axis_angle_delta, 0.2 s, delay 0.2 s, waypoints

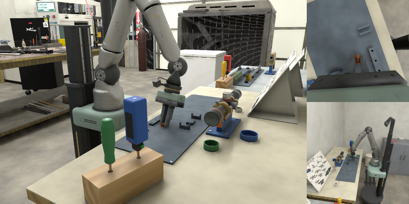R 370 -63 15, -9 -31 -95, -96 27 0, 14. Base. Camera 785 -859 378, -48 82 -30, 87 50 -2

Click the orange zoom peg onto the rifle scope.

position: 0.1 0.1 1.9; rotation: 0.02 0.83 -0.56 0.2; gripper: 0.0
base: 0.0 0.0 0.0
